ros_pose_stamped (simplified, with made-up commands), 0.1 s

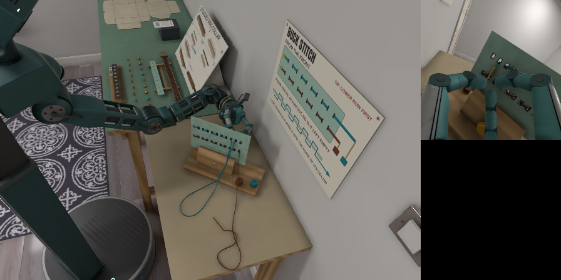R 432 -445 157, -78 -62 0, -62 78 0, 15, tips 0 -16 136, 14 8 136, -14 8 136. Base. Camera -194 -753 889, 56 37 -74, 59 -81 4
pose: {position: {x: 0.4321, y: -0.4446, z: 0.1573}, orientation: {x: 0.233, y: -0.669, z: 0.233, w: 0.667}}
gripper: {position: 0.0154}
thumb: {thumb_x: 0.0000, thumb_y: -0.0162, thumb_z: 0.1364}
index: {index_x: 0.0136, index_y: 0.0079, index_z: 0.1363}
middle: {middle_x: -0.0139, middle_y: 0.0080, middle_z: 0.1365}
base: {forward: 0.0000, left: 0.0000, turn_left: 0.000}

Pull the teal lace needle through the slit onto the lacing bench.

pose: {position: {x: 0.4195, y: -0.4515, z: 0.1592}, orientation: {x: 0.208, y: -0.677, z: 0.208, w: 0.675}}
gripper: {position: 0.0155}
thumb: {thumb_x: 0.0000, thumb_y: -0.0170, thumb_z: 0.1364}
index: {index_x: 0.0136, index_y: 0.0077, index_z: 0.1365}
middle: {middle_x: -0.0143, middle_y: 0.0083, middle_z: 0.1365}
